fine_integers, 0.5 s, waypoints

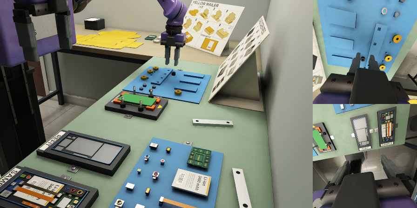R 380 -272 259, 0 0 -100, 0 -100 0, 94. L 489 314 74, 1 -1 -100, -100 -1 -1, 28. Base. Camera 767 -700 411, -28 84 -46, 94 34 4
38034,-27197,25922,-31403,19,1,9400,48942,31365,7436,22330,-22050,202,2782,0,0,0

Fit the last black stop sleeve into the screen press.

38050,-27220,25938,-31412,20,-3,9400,48944,36433,4566,22374,-22067,61,2782,-14,0,-4
